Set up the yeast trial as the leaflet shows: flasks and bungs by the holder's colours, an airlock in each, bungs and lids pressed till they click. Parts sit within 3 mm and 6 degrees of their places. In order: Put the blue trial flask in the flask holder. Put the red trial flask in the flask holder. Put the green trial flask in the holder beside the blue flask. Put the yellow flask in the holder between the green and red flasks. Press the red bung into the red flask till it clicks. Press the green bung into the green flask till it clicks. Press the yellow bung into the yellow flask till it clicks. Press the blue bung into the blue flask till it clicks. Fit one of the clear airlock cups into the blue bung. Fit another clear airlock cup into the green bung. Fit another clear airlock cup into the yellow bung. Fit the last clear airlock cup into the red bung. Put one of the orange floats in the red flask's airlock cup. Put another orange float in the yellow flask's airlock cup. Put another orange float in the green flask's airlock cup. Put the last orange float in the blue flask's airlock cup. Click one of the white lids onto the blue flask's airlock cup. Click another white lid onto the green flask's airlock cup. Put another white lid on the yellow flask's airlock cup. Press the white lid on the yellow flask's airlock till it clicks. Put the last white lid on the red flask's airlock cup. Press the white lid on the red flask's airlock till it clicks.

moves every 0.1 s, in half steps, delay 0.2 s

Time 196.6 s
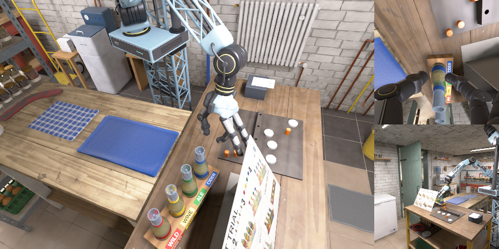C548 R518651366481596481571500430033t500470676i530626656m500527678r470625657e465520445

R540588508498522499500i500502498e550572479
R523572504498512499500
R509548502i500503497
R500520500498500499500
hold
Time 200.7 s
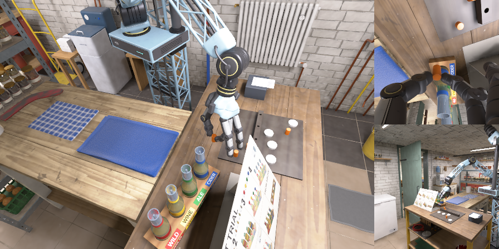C548 R510646365481596480571499430014t500481676i530599675m500518678r470598675e457513448

R415444448500486500500e432476499
R424454435500486500500
R432460423500484500500
R437470411500484500500
R443476403500484500500
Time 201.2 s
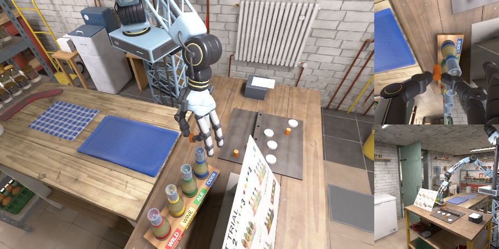C548 R490632351484596478581500441014t500481676i530598675m500518678r470597676e440508446

R450482402500484500500
R453486399500484500500
R454490397499484502500
R458494395497484500500
R461496395497484500500
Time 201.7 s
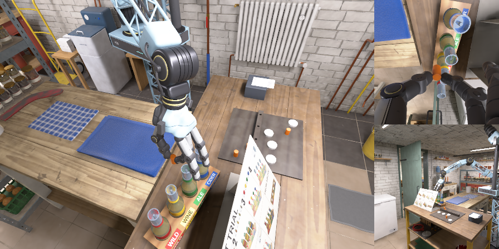C548 R477627325487596477588501453014t500481676i530598675m500518678r470597676e432520435

R461500398498484499500
R463502405498484499500
R468504414497486500500
R478506434497490500500
R487512457497494500500
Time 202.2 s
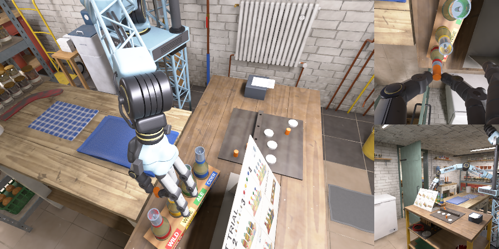C548 R467627299491596475594500466014t500481676i530598675m500518678r470597676e432542423

R493510478
R497504492
hold
hold
R499508502497500500500
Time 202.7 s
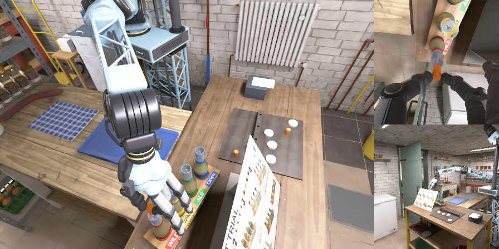C548 R466629293492596474595500469014t500481676i530598675m500518678r470597676e434551420

R497518500
R497520500497500500500
R498518499
R500514500
R499516502
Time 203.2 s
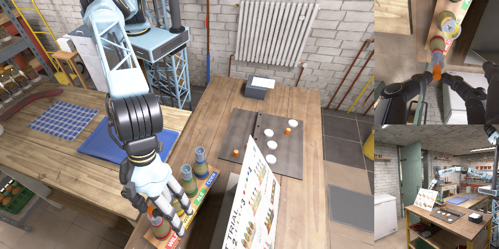C548 R465633293491596473595500469014t500481676i530598675m500518678r470597676e433551420

R499518502
R499518502
R499510502
hold
hold
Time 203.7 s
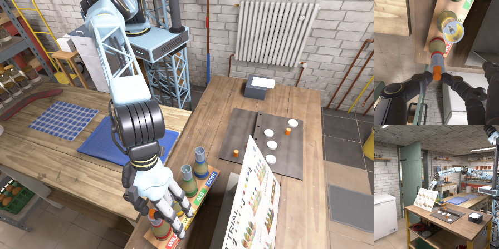C548 R465637293491596473595500469014t500481676i530598675m500518678r470597676e432552419

hold
R500500500t500504498i500499500m500493498
Rt500501499m500498499
Rt500499500i500501500m500501500
Ri500501500
Rt500499500m500501500
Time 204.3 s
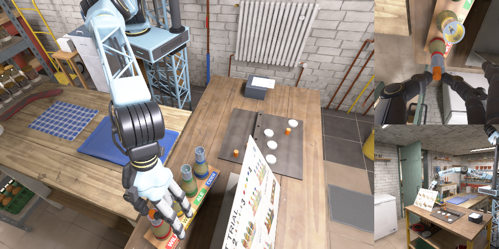C548 R465637293491596473595500469016t500480676i530598675m500519678r470597676e432552419

Rt500499500
Rt500496500m500503500
Rt500496500
Ri500505497r500505497
Ri500514491r500515491
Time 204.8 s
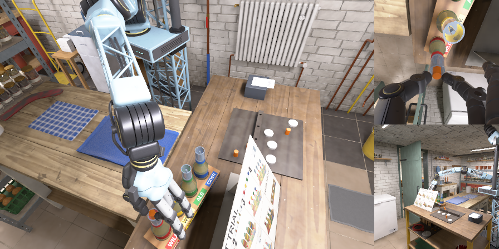C548 R465637293491596473595500469021t500477676i530598675m500522678r470597676e432552419

Ri500516490r500520487
Ri500516489
Ri500514490r500514490
Ri500510492r500509493
Rr500506495
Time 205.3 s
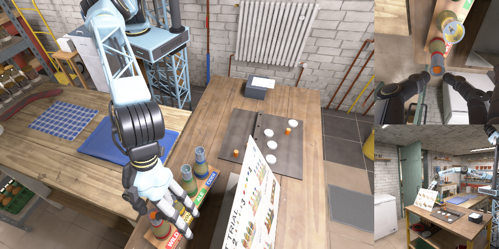C548 R465637293491596473595500469024t500475676i530618663m500523678r470618663e432552419

R500498503t500499500i500503497m500501500r500502498
R505488512t500495500m500505500r500504496
R512478526
R527468552e485430527
R537468577e481410537
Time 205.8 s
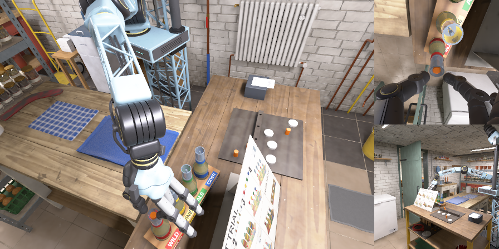C548 R466635295491596472595500469031t500472676i530624657m500526678r470621660e432548421

R544468593501506498500
R546474600504514498500
R548480600506520500500
R548486600506522500500
R549492603507522498500
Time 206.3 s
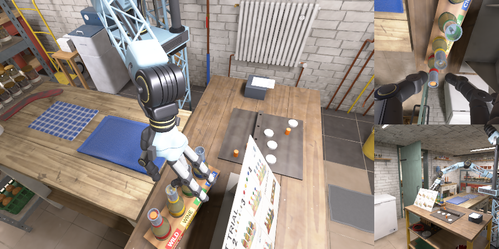C548 R477629318490596474592499461034t500470676i530624657m500527679r470621660e431525432

R549498603505522497500
R551508600504522498500
R555516598506522500500
R559524593507522498500
R560532586505520497500
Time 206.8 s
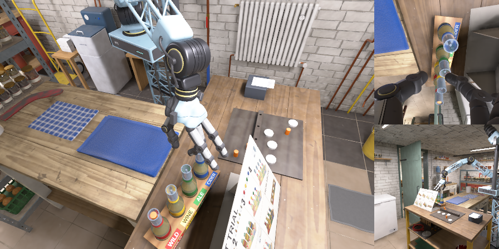C548 R491629344487597479583499444034t500470676i530624657m500527679r470621660e439511443

R564542579505520497500
R568550572504522498500e544512501
R571560559504522498500e549526492
R572568549504520498500
R576574537504520498500
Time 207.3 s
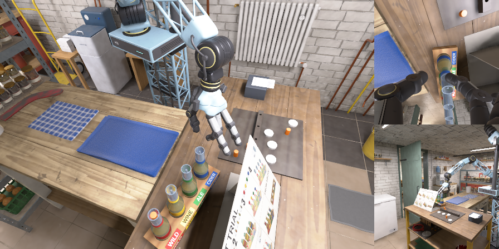C548 R507641364486598485570499429034t500470676i530624657m500527679r470621660e450512446

R580576527503520497500
R579578515501520496500
R576578507501520496500
R574574500501520496500
R568568495501518496500
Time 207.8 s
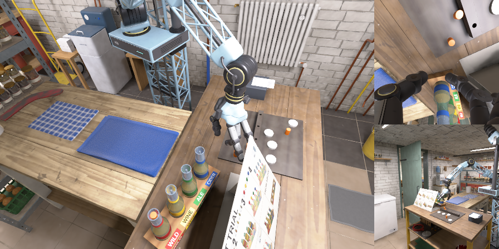C548 R527661370485598491556500417034t500470676i530624657m500528679r470621660e467527441

R549554492501512496500
R526538494500508497500
R510518498
hold
R499498502
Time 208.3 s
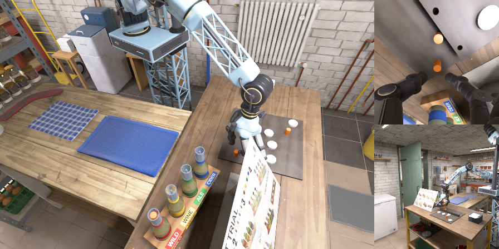C548 R539674369486599493546501411034t500470676i530624657m500528679r470621660e476541438

hold
R500502500
R499514502
R496526502
R496532502
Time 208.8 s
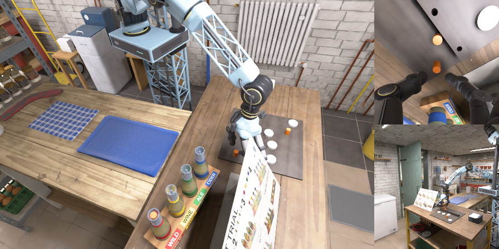C548 R539675369487599493546500411034t500470676i530624657m500528679r470621660e476542438

R500530500
R500518500
hold
hold
Rt500502500m500497500r500503497
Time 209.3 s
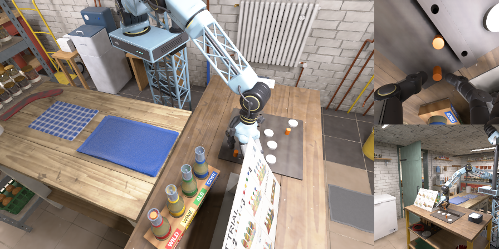C548 R538681369487599493546500411034t500470676i530624657m500528679r470621660e477545437

Rt500505500m500494500
Rt500509500m500490500
Rt500511500m500494500
Rt500505500m500494500
Rt500505500m500496500
Rt500502499i500499501m500494498
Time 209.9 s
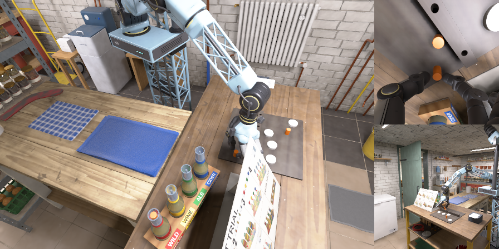C548 R538681369487599493546500411017t500479676i530624657m500519679r470621661e477545437

Rt500503498i500494505m500492497r500500499
Rt500503498i500493506r500497502
Rt500505498i500492506m500492497r500496503
Ri500492506r500498502
Ri500492506r500499500
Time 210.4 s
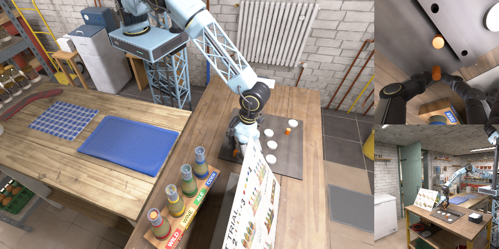C548 R538681369487599493546500411015t500479675i530619662m500517678r470615665e477545437

Ri500492505
R499496502t500506499i500492505r500499501
R495482503i500492505m500492498r500493504
R489464506i500493504m500491497
R470442514i500494504r500498501
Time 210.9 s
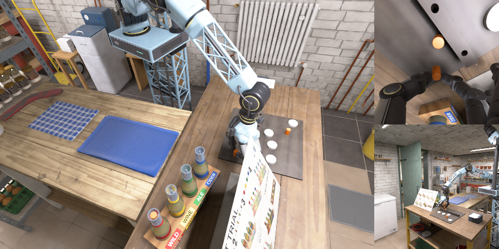C548 R538680369487599493546500411014t500480676i530607670m500517678r470613667e477544437

R450426521i500495503
R436414522i500496502m500490496r500508495e442414521
R432410518t500506498i500496501m500489496r500505496
R433410508i500497501
R433410498i500497501r500502499
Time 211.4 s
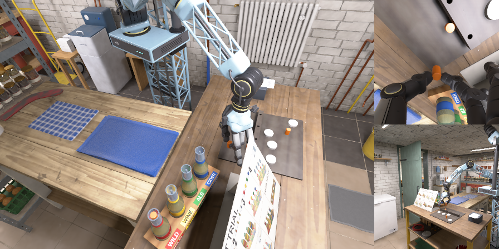C548 R528664373487599492547499412014t500480676i530599675m500517678r470606672e465525442

R432412484
R431414470
R434422454
R436432439502498501500
R439444426
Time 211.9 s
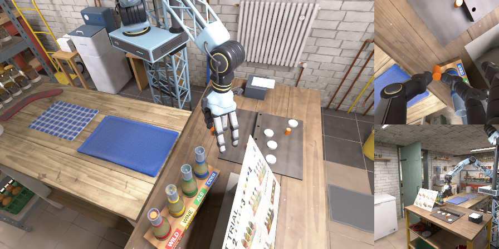C548 R510641369487599492547499412014t500480676i530595676m500517678r470606671e451511447

R441452418502496501500
R445462410500496500500
R448472405500496500500
R450480402500496500500
R452488400500496500500
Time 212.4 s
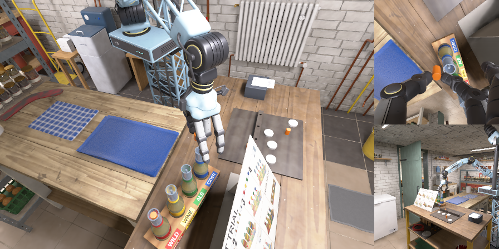C548 R495628348487599493549500413014t500480676i530595676m500517678r470607671e444516441

R452496400499496502500
R452500400497496500500
R453504404497496500500
R457508412497496500500
R470514437
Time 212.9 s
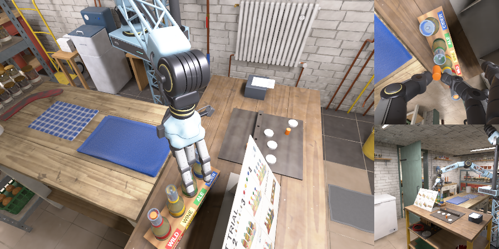C548 R483626322488599493552500415014t500480676i530595676m500517678r470607671e442535428

R482518463
R493510486
R497502497499500502500
hold
hold
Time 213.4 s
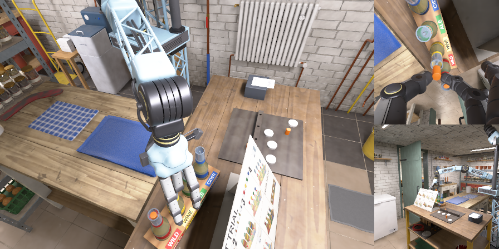C548 R477629310488599492554500416014t500480676i530595676m500517678r470607671e443547423

R498510499498500499500
R496518499
R496522499498500499500
R498518499
R499516502498500499500
